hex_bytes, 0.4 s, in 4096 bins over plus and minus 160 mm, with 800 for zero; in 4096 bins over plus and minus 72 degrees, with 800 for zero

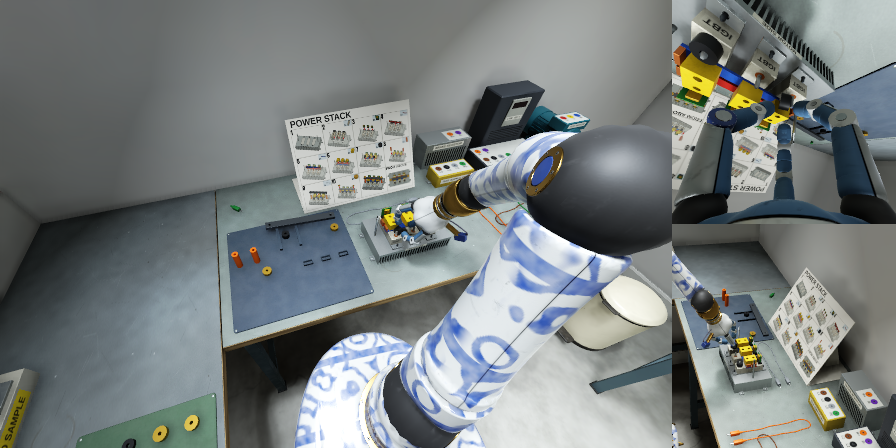R 189 573 486, -33 87 37, -86 -11 -50, 25, tips 0 -21 146, 18 11 146, -18 11 146. Base. Camera 690, 0 76 65, 100 0 0

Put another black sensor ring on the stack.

8367E78197247CC6B6D24800800800800800800800800800800800800
